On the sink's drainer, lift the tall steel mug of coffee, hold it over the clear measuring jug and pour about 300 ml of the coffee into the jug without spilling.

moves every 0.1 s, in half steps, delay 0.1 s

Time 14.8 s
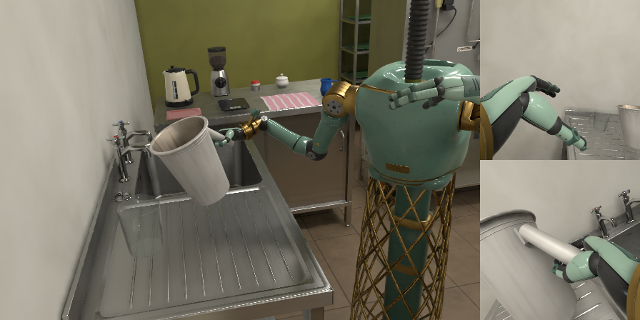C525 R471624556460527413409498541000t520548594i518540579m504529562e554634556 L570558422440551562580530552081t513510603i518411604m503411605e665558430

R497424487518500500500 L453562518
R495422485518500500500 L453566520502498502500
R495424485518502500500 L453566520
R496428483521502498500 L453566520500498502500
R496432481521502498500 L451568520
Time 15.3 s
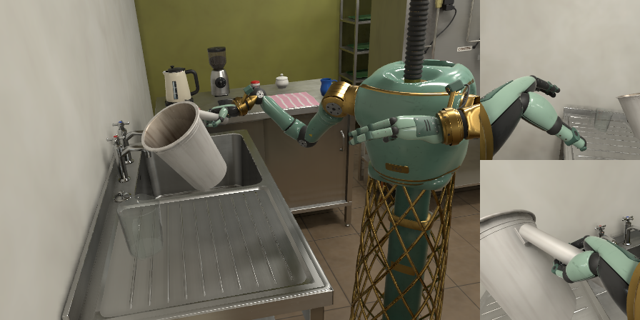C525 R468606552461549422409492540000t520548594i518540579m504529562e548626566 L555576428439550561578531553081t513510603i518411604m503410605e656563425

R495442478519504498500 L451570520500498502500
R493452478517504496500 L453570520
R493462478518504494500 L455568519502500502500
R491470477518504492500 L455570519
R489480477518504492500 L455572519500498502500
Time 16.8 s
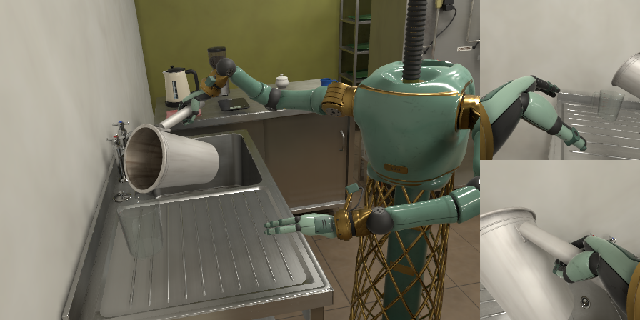C525 R454599534481592465411499545000t518548594i518540578m504529562e522592566 L515631442435547560576534555081t513510603i518411604m503411605e618609429

R506492499 L503502503
hold
R508490502500500502500
hold
Rt501521483
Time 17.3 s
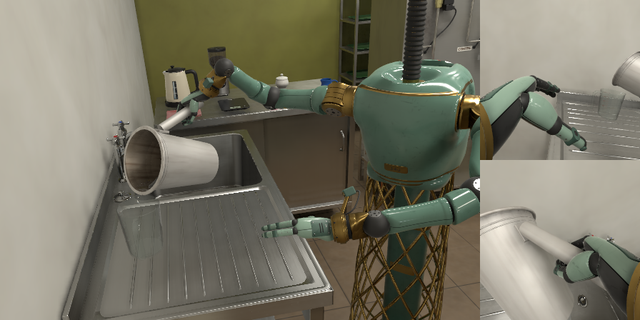C525 R453599534482593467411499546000t516549593i518540578m504529562e521590565 L515632442435547560576534555081t513510603i518411604m503411605e616611431

hold
R508492500
L510498502
R508490502500500502500 L514496503
R508490502
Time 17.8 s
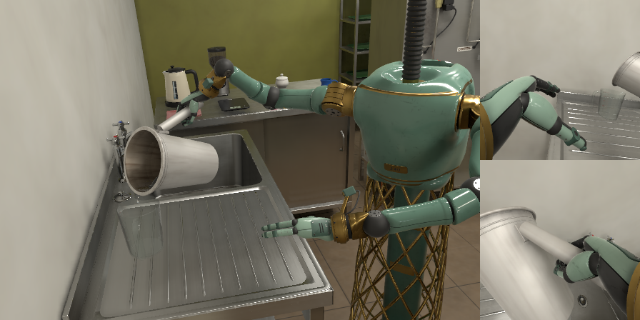C525 R453599533482593467411499546000t516549593i518540578m504529562e521590565 L515632442435547560576534555081t513510603i518411604m503411605e616611431

Ri499492489
hold
hold
Ri499493489
hold
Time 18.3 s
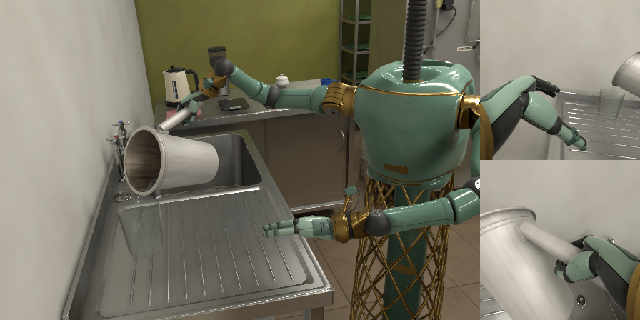C525 R453599534482593468411499546000t516549593i518540577m504529562e521590565 L515632442435547560576534555081t513510603i518411604m503411605e617611430

hold
hold
hold
hold
hold
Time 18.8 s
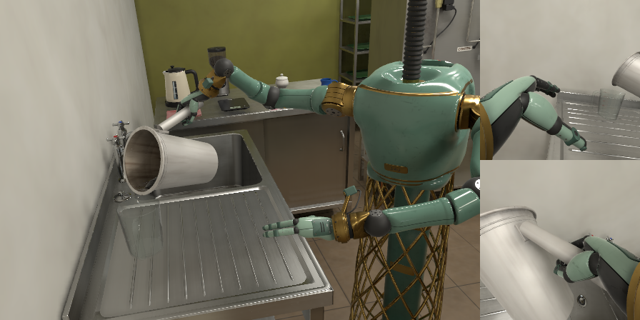C525 R453599533482593468411499546000t516550593i518540577m504529562e521590565 L515632442435547560576534555081t513510603i518411604m503411605e617611430

hold
hold
hold
hold
hold
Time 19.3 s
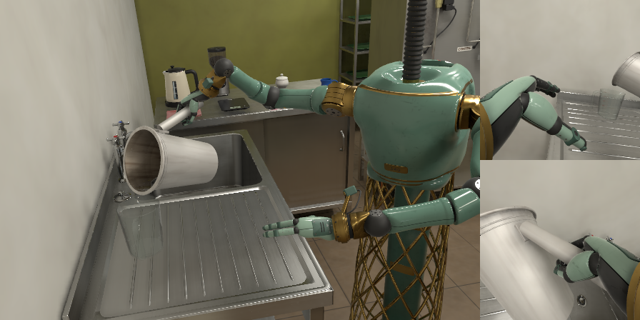C525 R453599533482593468411499546000t516550593i518540577m504529562e521590565 L515632442435547560576534555081t513510603i518411604m503411605e617611430

hold
hold
hold
hold
hold
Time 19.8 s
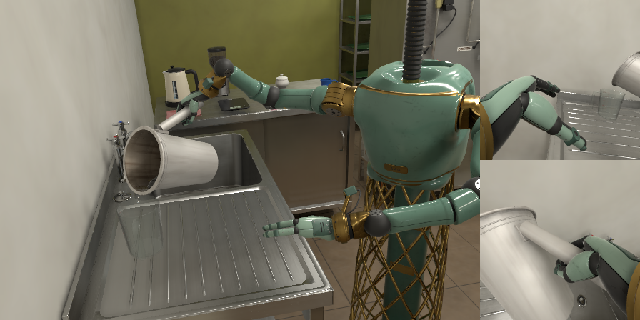C525 R453599533482593468411499546000t516550593i518540577m504529562e521590565 L515632442435547560576534555081t513510603i518411604m503411605e617611430

hold
hold
hold
hold
hold
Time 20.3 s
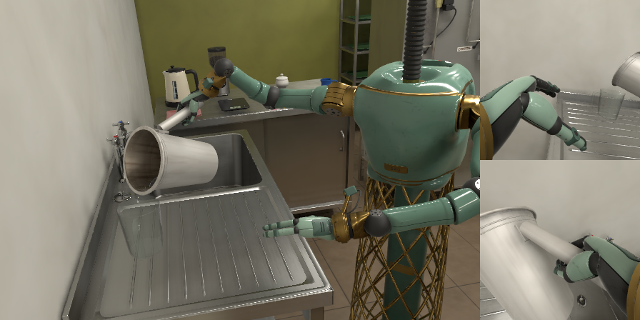C525 R453599533482593468411499546000t516550593i518540577m504529562e521590565 L515632442435547560576534555081t513510603i518411604m503411605e617611430

hold
hold
hold
hold
R508490500503496503500
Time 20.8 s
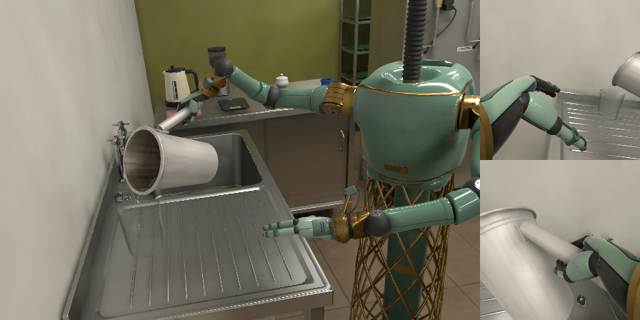C525 R453599533482593468411499546000t516550593i518540577m504529562e521590565 L515632442435547560576534555081t513510603i518411604m503411605e617611430

R508488500507494504500
R506486499508496500500
R504484499507498497500
R502486498507500497500
R503488497505500497500
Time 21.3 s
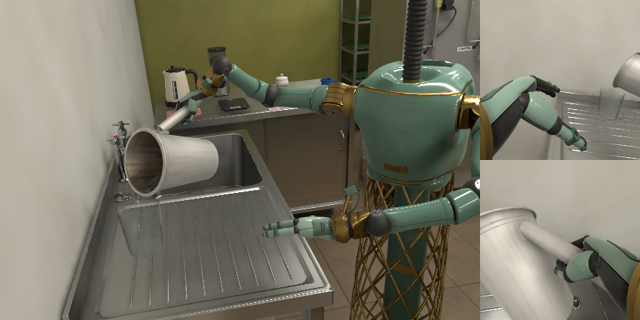C525 R453598533485596475410497543000t516550593i518540577m504529562e520588564 L515632442435547560576534555081t513510603i518411604m503411605e617611430

R505488497503500497500
R505486497502500498500
R503486497502500500500
R505486497502500500500
R505488497
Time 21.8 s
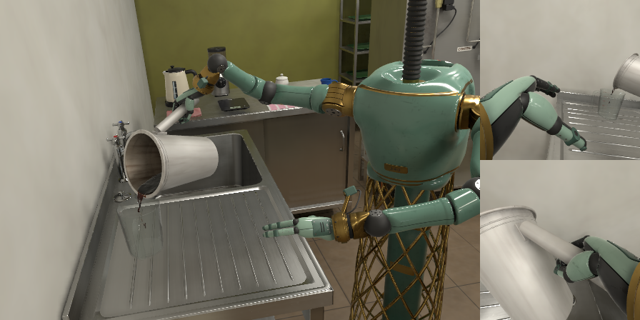C525 R452597532489597479410499543000t516550593i518540577m504529562e518585561 L515632442435547560576534555081t513510603i518411604m503411605e617611430

R505488497500500500500
R505488497502500500500
R505488497
R504488499500500500500
R505488497500500500500
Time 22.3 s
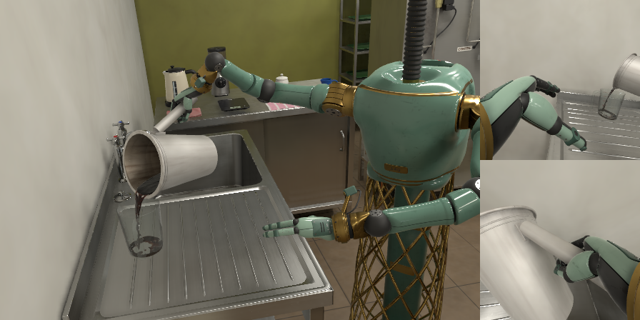C525 R451596531490598481410500543000t516550593i518540577m504529562e517582559 L515632442435547560576534555081t513510603i518411604m503411605e617611430

R505488497502500500500
R505488497502500500500
R505488497502500500500
hold
R504490499500500500500
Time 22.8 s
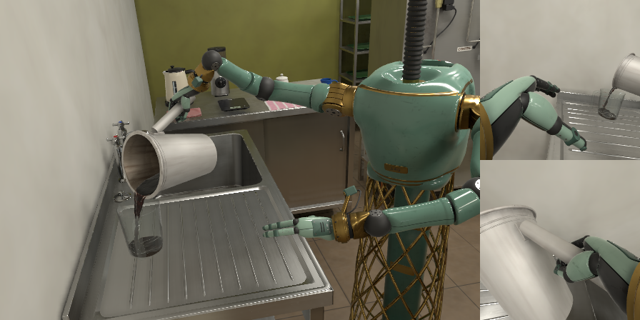C525 R450595530492598483410500543000t516550593i518540577m504529562e516580557 L515632442435547560576534555081t513510603i518411604m503411605e617611430

R505488497500500500500
hold
R508492500500500502500
R508492502
hold
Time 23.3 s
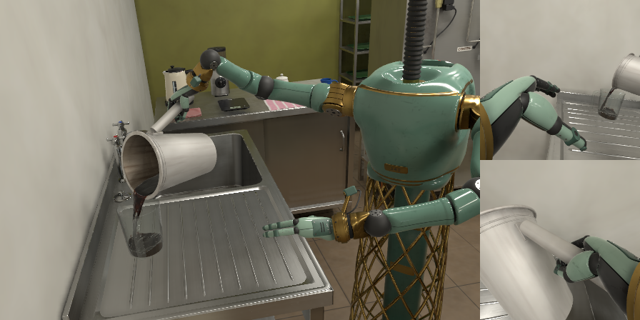C525 R450594530494599485410501543000t516550593i518540577m504529562e515579555 L515632442435547560576534555081t513510603i518411604m503411605e617610430

hold
hold
hold
hold
hold
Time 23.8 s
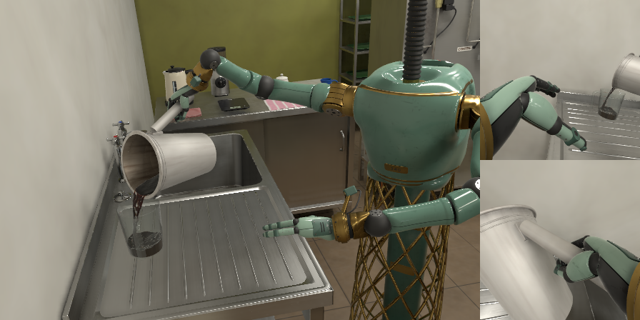C525 R450594530493599485410501543000t516550593i518540577m504529562e515579555 L515632442435547560576534555081t513510603i518411604m503411605e617610430

hold
hold
hold
hold
hold
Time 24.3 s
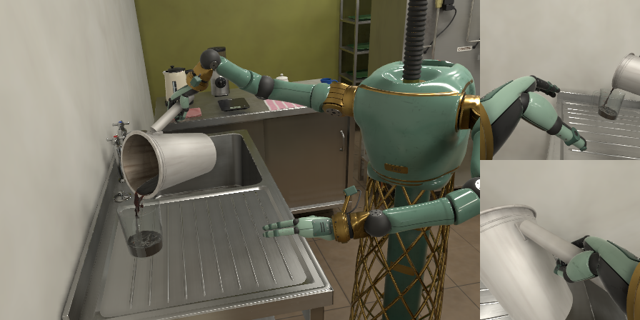C525 R450594530493599485410501543000t516550593i518540577m504529562e515579555 L515632442435547560576534555081t513510603i518411604m503411605e617610430

R506492499
R506492499500502500500
R506490499502502500500
R506490499
R506490499500500500500
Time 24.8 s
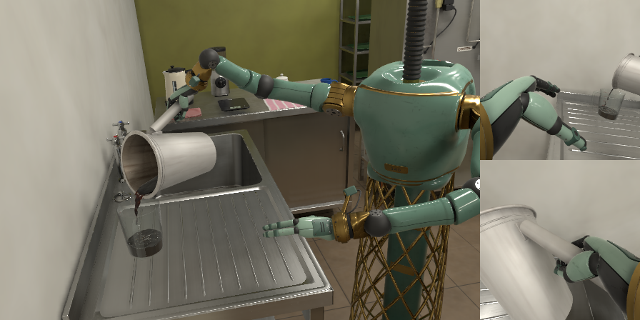C525 R449594529494599486410501544000t516550593i518540577m504529562e515578554 L515632442435547560576534555081t513510603i518411604m503411605e617610430

R506490499
R506492499
hold
hold
hold
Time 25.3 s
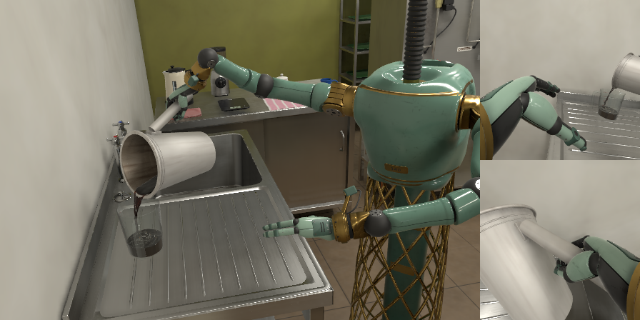C525 R449593529495599486410501544000t516550593i518540577m504529562e514577554 L515632442435547560576534555081t513510603i518411604m503411605e617610430

hold
hold
hold
hold
hold
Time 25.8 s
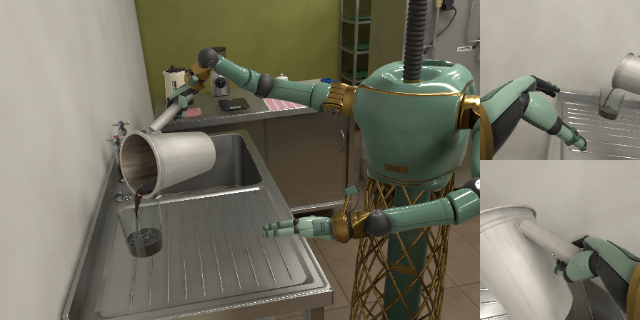C525 R449593529495599486410501544000t516550593i518540577m504529562e514577554 L515632442435547560576534555081t513510603i518411604m503411605e617610430

hold
hold
hold
hold
hold
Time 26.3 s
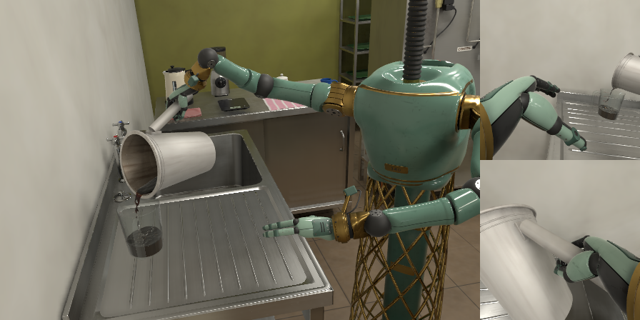C525 R449593529495599486410501544000t516550593i518540577m504529562e514577554 L515632442435547560576534555081t513510603i518411604m503411605e617610430

hold
hold
hold
hold
hold
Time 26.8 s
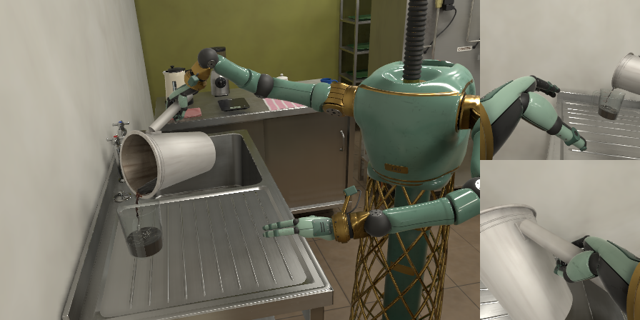C525 R449593529495599486410501544000t516550593i518540577m504529562e514577554 L515632442435547560576534555081t513510603i518411604m503411605e616610430

hold
hold
R508494500502498502500
hold
hold
